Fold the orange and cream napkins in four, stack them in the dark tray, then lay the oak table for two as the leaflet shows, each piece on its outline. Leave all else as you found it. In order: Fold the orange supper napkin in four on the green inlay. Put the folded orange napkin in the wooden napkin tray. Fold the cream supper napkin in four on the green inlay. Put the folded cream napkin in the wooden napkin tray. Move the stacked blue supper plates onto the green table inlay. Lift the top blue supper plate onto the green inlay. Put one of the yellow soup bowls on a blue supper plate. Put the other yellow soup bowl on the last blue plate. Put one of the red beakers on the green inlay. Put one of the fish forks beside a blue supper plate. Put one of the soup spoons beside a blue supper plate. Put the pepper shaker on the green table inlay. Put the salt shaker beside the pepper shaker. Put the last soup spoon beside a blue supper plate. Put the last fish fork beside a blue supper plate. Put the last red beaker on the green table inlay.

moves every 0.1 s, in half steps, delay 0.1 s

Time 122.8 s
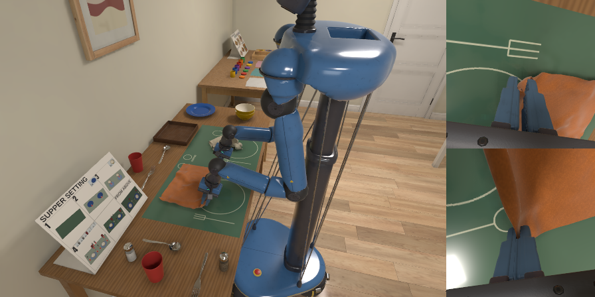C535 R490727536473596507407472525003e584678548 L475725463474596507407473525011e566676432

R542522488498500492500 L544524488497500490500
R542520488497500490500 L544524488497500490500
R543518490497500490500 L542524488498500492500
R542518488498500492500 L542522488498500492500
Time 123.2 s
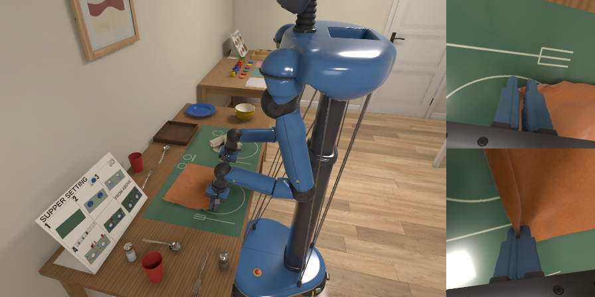C535 R499732533480598505406479525003e589677550 L484731460480598505406479526011e572673430

R539516489498502492500 L539520489498500492500
R529512492498500494500 L529514492498500494500
R517506495497500497500 L519508493
R508502498 L509504495499500498500
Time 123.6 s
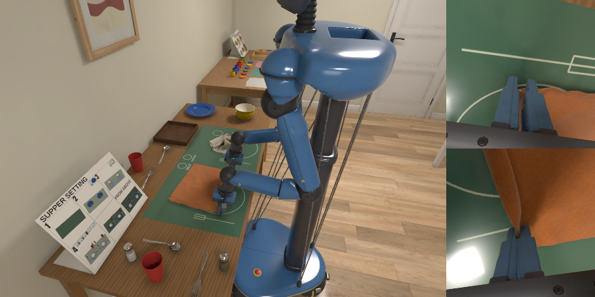C535 R508736531486599504405485526003e593676552 L494736458486599503405485526011e576671428

hold
R500500500
hold
R502500499502500499510 L500500500500500500510
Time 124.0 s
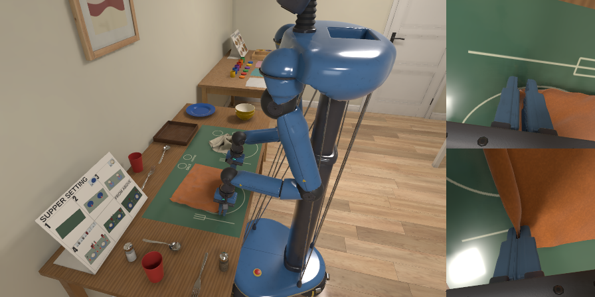C535 R509736530487599503405486526003e594676553 L495736457487599503404486526011e577671427

R504502499502500499509 L504500499
R506502500500500500533 L506500498502500499525
R510500499 L510500497
R514498498500498500537 L513498494501500502534
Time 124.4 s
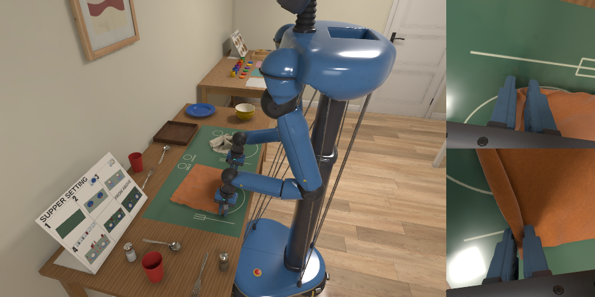C535 R511737530487599504404486526013e594676553 L496737457487599504404486526023e578671427

R515492500 L512492492
R513486501 L510486491
R508484500 L505484495499500498500
R502482499 L501482498
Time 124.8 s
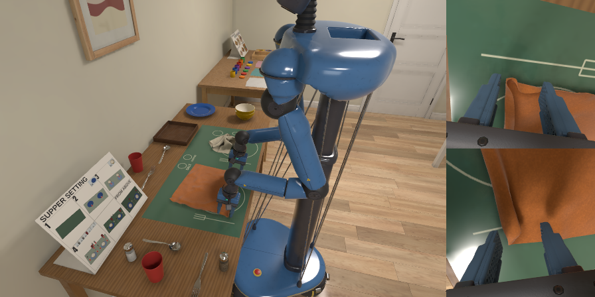C535 R513735530487599504404486525049e597675555 L498734455486599504404486526050e581669427

R500482500501500498500 L499482498
R498482501 L500484500499500498500
R498482501499500498500 L498482501
R498482501 L498480501
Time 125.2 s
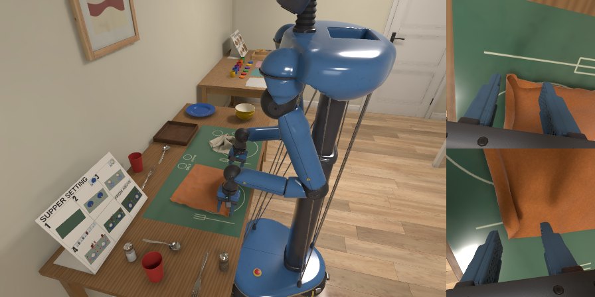C535 R513731530488599504404487525049e596675555 L498731455488599504404487526050e581669427

R498482501499502498500 L496480501499500498500
R498480501 L494482502
R496478501499500498500 L492480502499500498500
R494478502 L492478502
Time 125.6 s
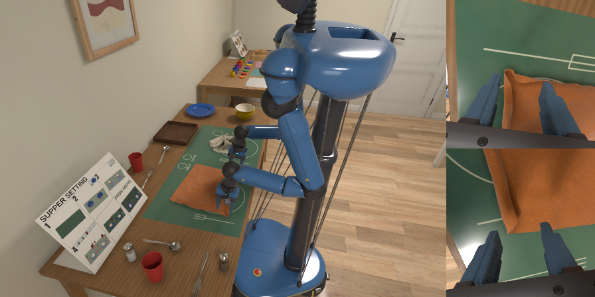C535 R513726530489599503404488526049e595675554 L497726456489599503404488526050e580670428

R494480502499500498500 L490478503499500498500
R492480502 L490480503
R492484502 L492484502
R496490501 L494490502
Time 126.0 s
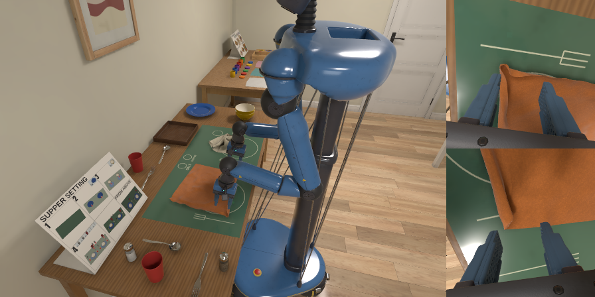C535 R511722531490599503404489526049e593676552 L495722456489599503404489526050e577671429

hold
hold
hold
R496500501500494500500 L497500503
R492500502500488500500 L491500505
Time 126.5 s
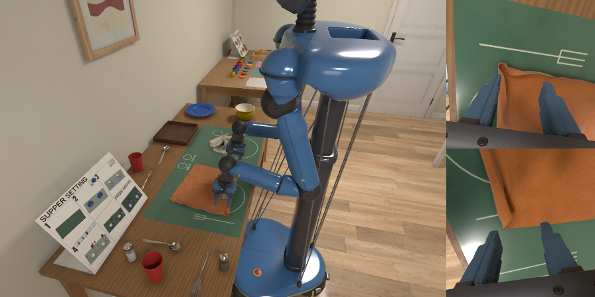C535 R511721531490599503404489526049e592676552 L495721456490599503404489526050e576672429

R487502506502478499500 L483502507499502498500
R481502507502470499500 L478504510
R477502508501466498500 L477502513
R478504510502464499500 L475502513499500498500
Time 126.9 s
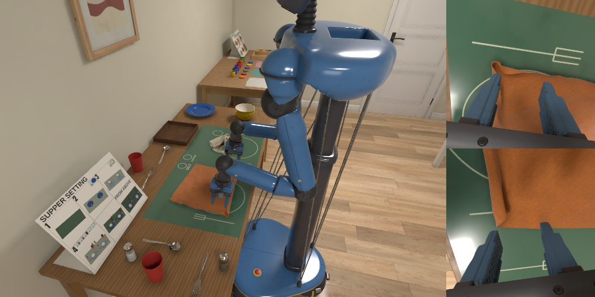C535 R508721532490599502401489510049e590677551 L491721458490599503404490527050e572673430

R478504510502464499500 L474502511
R477502508502464499500 L474502511
R477502508502464499500 L475504513499502498500
R478502510502464499500 L475502513
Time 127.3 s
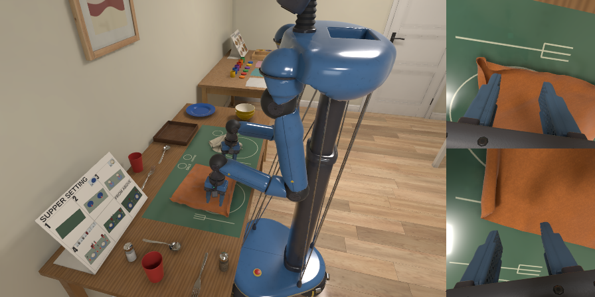C535 R503722534490600501402490482049e586678548 L486722461491600503404491527050e565676432

R478502510502464499500 L475502513
R477502508502464499500 L475502513
R477504508502464499500 L474502511499502498500
R477502508502464499500 L474502511
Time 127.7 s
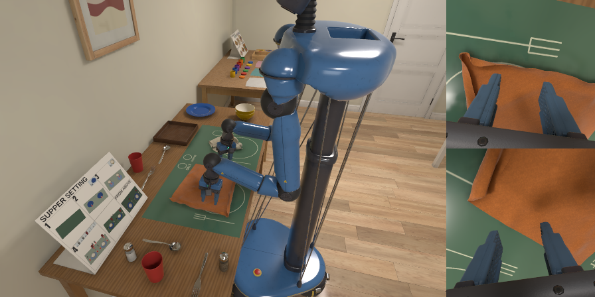C535 R499723536491600499409491458049e582679547 L481723463492600503404492528050e558678435

R478502510502464499500 L475502513
R478502510502464499500 L475504513
R478502510502464499500 L475504513
R478502510502464499497 L475502513499502498497
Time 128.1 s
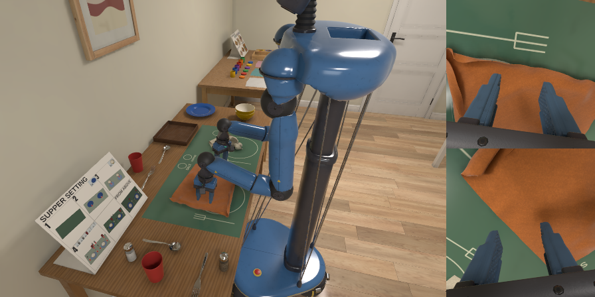C535 R493723538492600498427492432049e576679546 L474723466493600502404493529050e552679437

R477502508502464499500 L474502511
R477502508502464501500 L474502511
R478504510502464501500 L475502513
R480504510502464499500 L475502513499500498500
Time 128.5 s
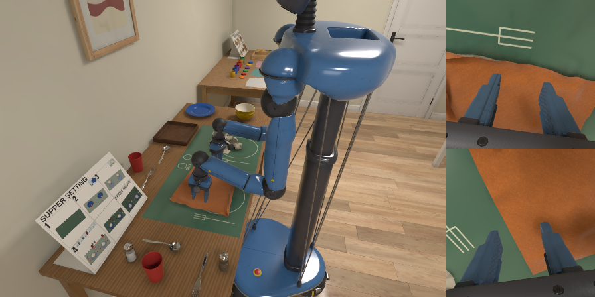C535 R488724540492600497449494414047e571680545 L468724469494600502405494530049e545679440

R477502508502464499500 L474502511499502498500
R477502508502464499500 L474502511
R478502510502464499500 L475502513
R478502510502464499500 L475502513499500498500
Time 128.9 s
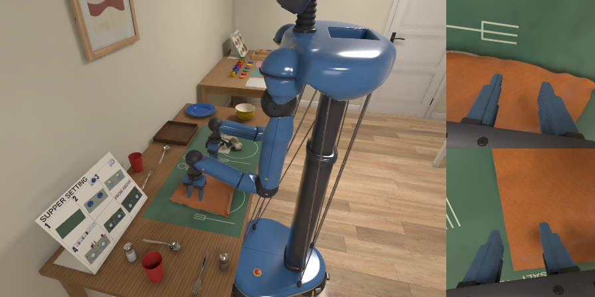C535 R483725542494600497475495403046e565680545 L462725472495600502405495531047e538680442

R477502508502464499500 L477502513
R478502510502464499500 L475502513500502500500
R478502510502464499500 L474502511
R480502510502464499500 L474502511499500498500
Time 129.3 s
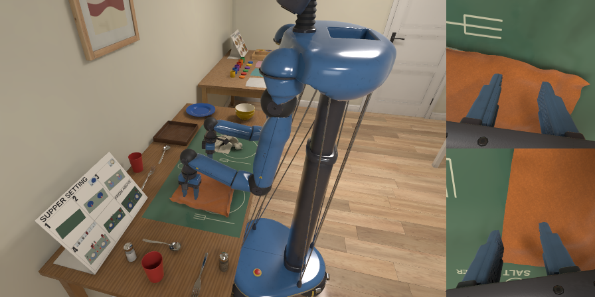C535 R478725544495600496500496400046e560679545 L457725474496600501405496531047e532679445

R477502508502464501500 L475502513499500498500
R478502510502464499500 L475502513
R478502510502464499500 L475502513500502500500
R478502510502464499500 L475502513
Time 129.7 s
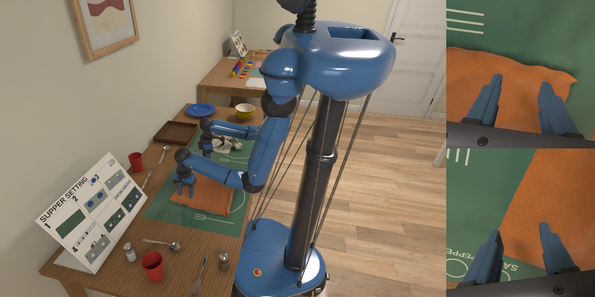C535 R473726547497600497532498405046e554678546 L451726478497600501405497531047e526678447

R478502510502464499500 L475502513
R480502510502464499500 L476502511499500498500
R477502508502464501500 L476502511
R477502508502464499497 L475502513500502500497
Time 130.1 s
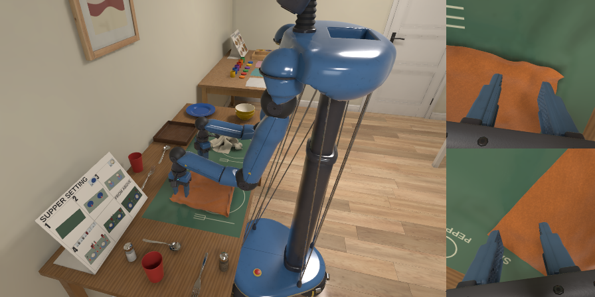C535 R468727549498600497557499418046e548677546 L445727480498600501405498532047e520677450

R478502510502464499497 L475504513500502500497
R478502510502464499500 L474502511
R478502510502464499500 L474502511499500498500
R478502510502464501500 L475502513
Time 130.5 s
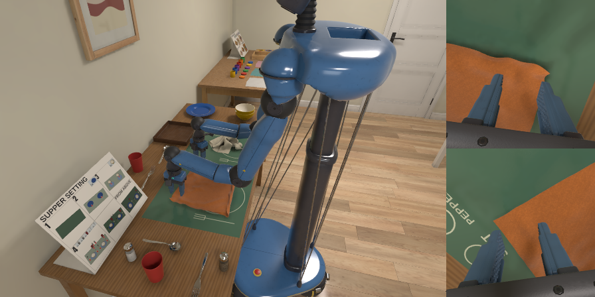C535 R463728551499600498578499437043e543676547 L439728483499600501406499533044e514675452

R478502510502466501500 L477500513500502500500
R482502509502468499500 L478500510500502500500
R485500506502476499500 L484502509
R491502505502486499500 L489500505
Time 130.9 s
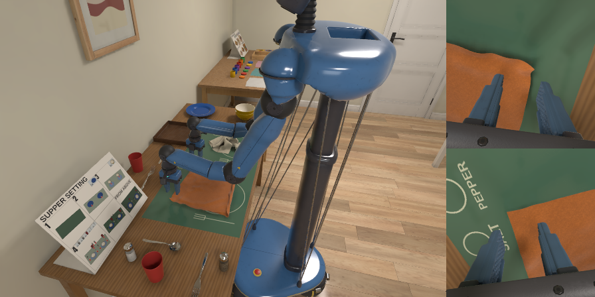C535 R458728553500600499592500460043e538674547 L434728486500600500406500534044e508672455

R496500501500494500500 L496500501
hold
hold
hold
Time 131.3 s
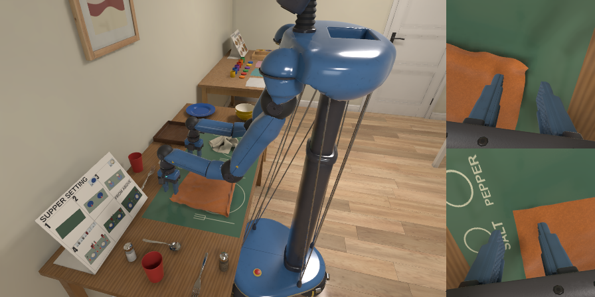C535 R457728554500600500594500466043e536673548 L432728486500600500406500534044e506672456

R500506500 L500506500
R500514500 L500514500499500498500
R502522499 L499522498
R502528499 L499528498
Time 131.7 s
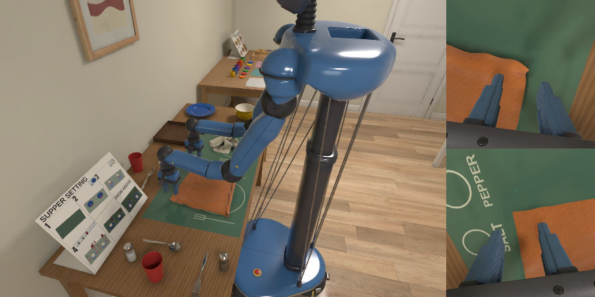C535 R457731554500600500594500466043e536673548 L432731486501600500406501534044e506671456

R502532501 L499532498498500501500
R502532501499500498500 L499530498
R502524499 L499524498499500498500
R500514500 L499516498
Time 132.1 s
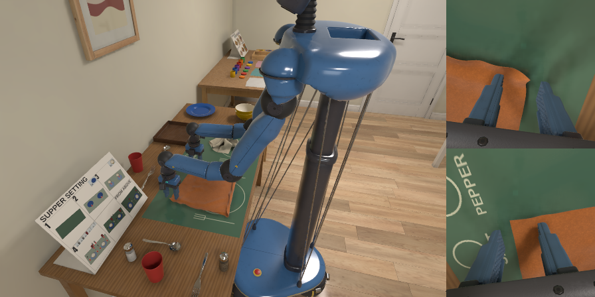C535 R457737554501600500594499466043e536673548 L432737486501600499406501534044e505671456

R502508499 L500506500
hold
hold
L502500499
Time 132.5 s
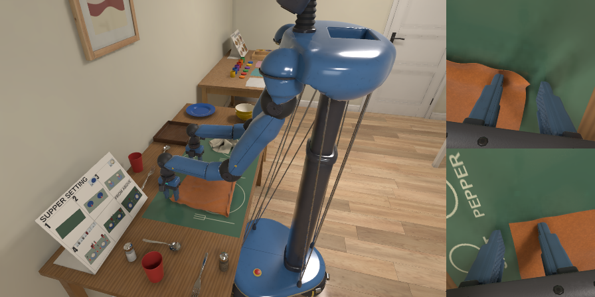C535 R457739554501600499594499466043e536673548 L432739486502600499406502534044e504671456

hold
hold
R500504500 L500502500
R500510500 L500508500
R500512500 L500508500
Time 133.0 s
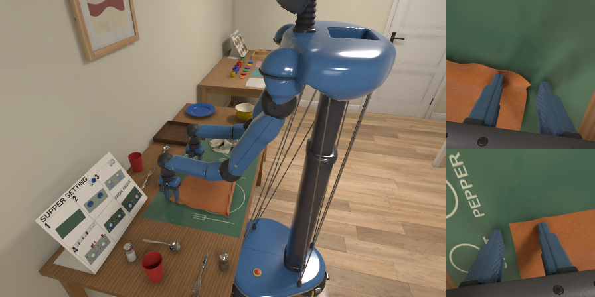C535 R457740554501600500594499466043e536673548 L432739486502600499406502534044e505671456

R500510500
R502510499
L500502500
L498504501
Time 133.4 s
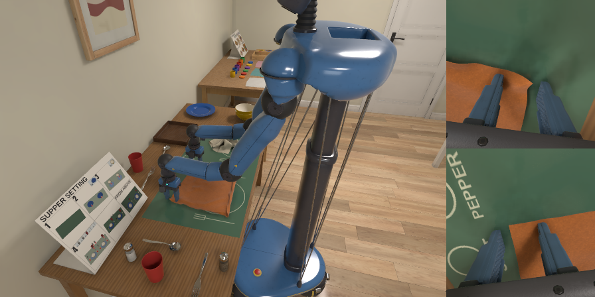C535 R457741554501600500594499466043e536673548 L432740486502600499406502534044e504671456

R502508499 L498506501
hold
hold
R500508500500500500486 L500504500500500500486
hold
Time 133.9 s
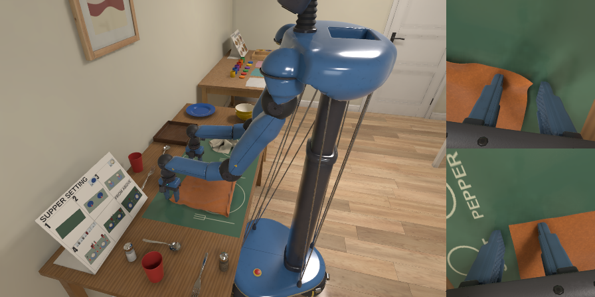C535 R457741554501600500594499466043e536673548 L432741486502600499406502534044e504671456

hold
hold
R500508500501500502497
L498506501501500502497
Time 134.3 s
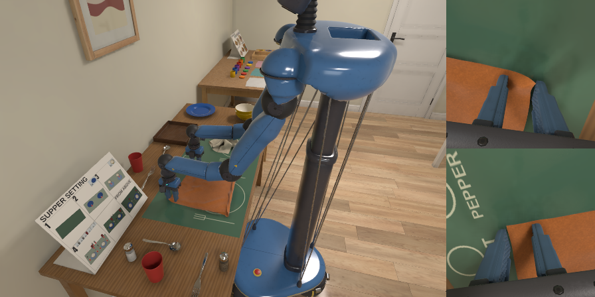C535 R457741554502600500594498466030e535673548 L432741486502600499406502534030e504671456

L498506501500500500490
L500506500500500500500
R500508500500500500490 L498506501500500500492
R500508500500500500490
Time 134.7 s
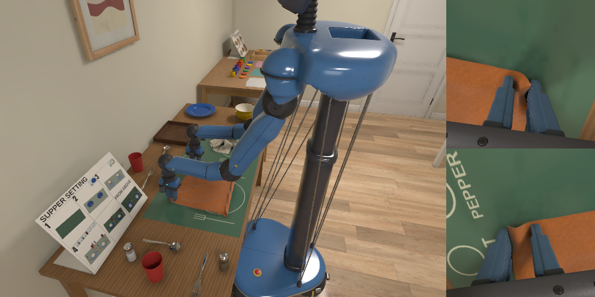C535 R457741554501600500594499466027e536673548 L432741486501600499406502534020e504671456

R501508502500500500496 L498508501
hold
hold
hold
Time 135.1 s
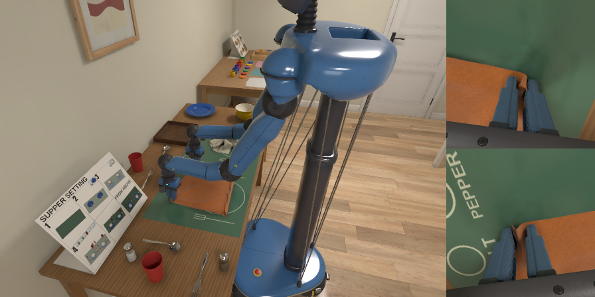C535 R457741554501600500594499466015e536673548 L432741486502600499406502534013e504670456

L500506500500500500503
hold
R500510500500500500493 L498508501500500500494
R500508500500500500493 L500508500500500500492
L500508500500500500492
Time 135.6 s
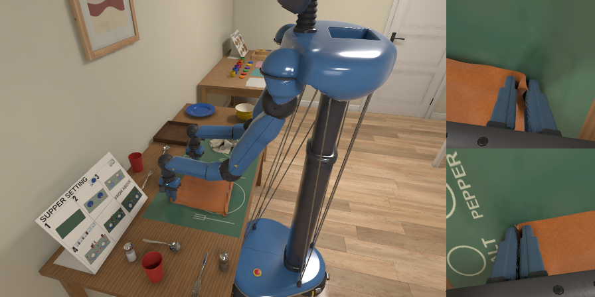C535 R457741554501600500594499466006e536673548 L432741486501600499406502534016e504670456

L500508500500500500492
L500508500500500500494
hold
R500510500
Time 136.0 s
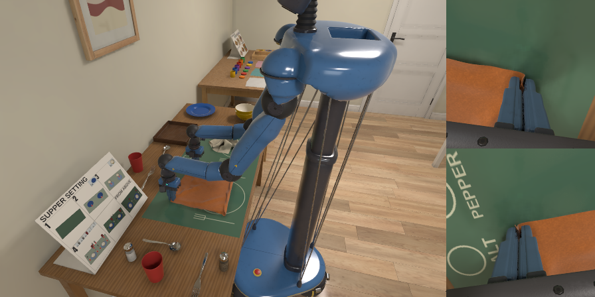C535 R457740554501600500594499466005e536673548 L432741486501600499406501534006e504671456

hold
hold
R501508502
hold
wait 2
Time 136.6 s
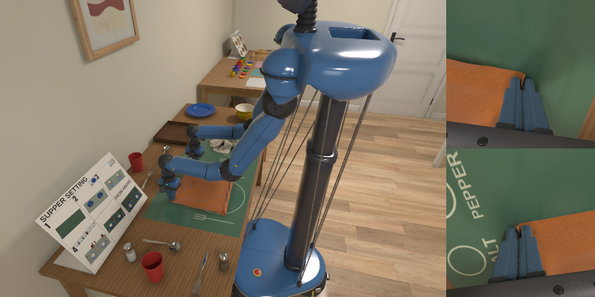C535 R457741554501600500594499466005e536673548 L432741486501600499406501534005e504671456

hold
R500510500
hold
hold
R500508500
hold
hold
hold
hold
R500510500
hold
hold
R500508500
hold
hold
hold
R500510500
hold
hold
R500508500
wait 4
R500510500
hold
hold
R500508500
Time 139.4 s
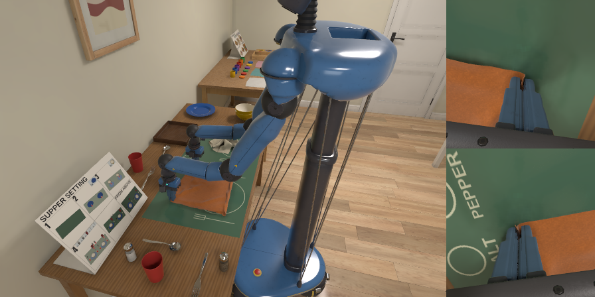C535 R457740554501600500594499466005e536673548 L432741486501600499406501534005e504671456

hold
hold
hold
R500510500
hold
hold
R500508500
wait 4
R500510500
hold
hold
hold
R502500499501500502500 L502498499500500500500
R502488499 L504486499501500502500
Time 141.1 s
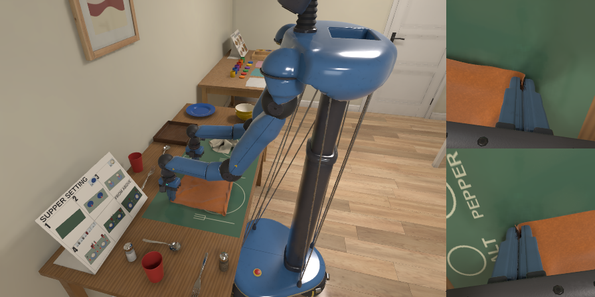C535 R457740554501600500594499466005e536673548 L432741486501600499406501534004e504671456

R504466501502502506495 L504464499504502505495
R506446500502504508500 L506446500504502507500
R510440497502502508500 L508438500502502508500
R508438498503502510500 L504438501502502508500
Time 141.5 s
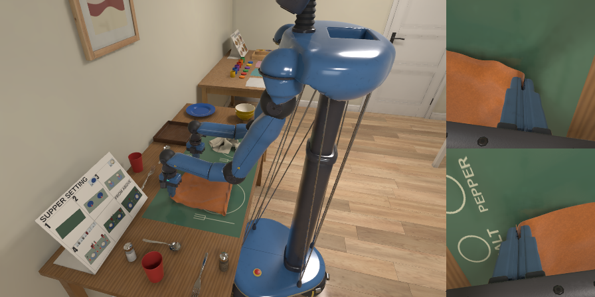C535 R458732554496600501594504465004e540675547 L433732486497600501406496535003e508673455

R508438500503504510500 L499440502505504509500
R506440500503506512500 L495438505505506511500
R508440500504510513500 L492438508504508513500
R510438499504510515500 L491438511505512517500
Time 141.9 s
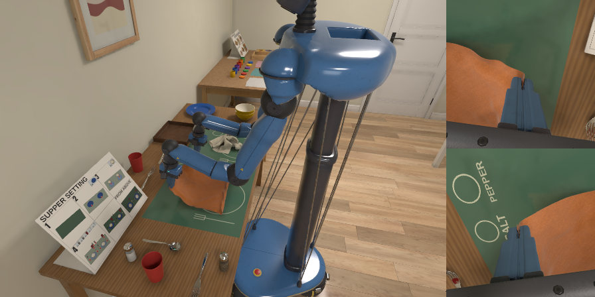C535 R460720554489599503592512462002e545676547 L433719486490599504408489537002e512674453

R513436501505510517500 L487438512505512517500
R513438501505512517500 L483438513505510517500
R513440501505512517500 L480438516505510517500
R511440503505512517500 L480438518505512517500
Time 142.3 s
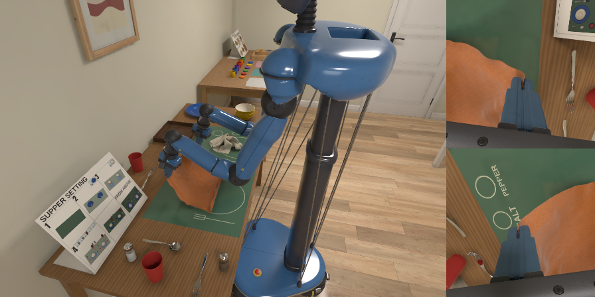C535 R463704554475596509585526455002e551678546 L430703489476597510415474545002e513674454

R507440504505512517500 L481440520505512517500
R505440505505510517500 L481442520503512518500
R503442503505510517500 L479440520503512518500
R499442504502512516500 L479440520503510518500
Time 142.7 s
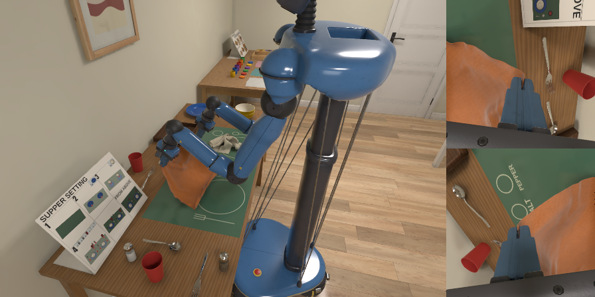C535 R464690555463592515576539449002e554678545 L425690494464592515423462552002e511673455

R500444506500512516500 L479444522503510518500
R498444507501512518500 L478444525501512518500
R500444506500512516500 L474444526501512518500
R500444506500512516500 L474444528501512518500
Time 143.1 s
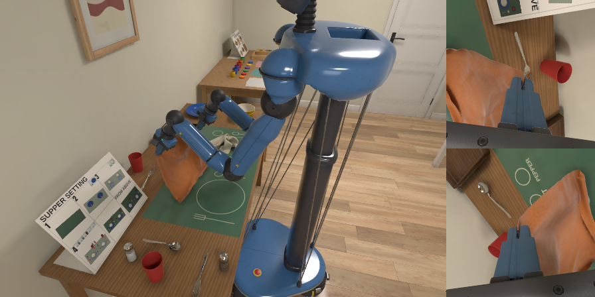C535 R464677556453586520565549443002e554678545 L420677499453586520434451557002e507672458

R498446507502510516500 L475444530500512516500
R498448507502512516500 L473446530502510516500
R500450506500512516500 L471448531503510518500
R500452506500510516500 L475452530500510516500
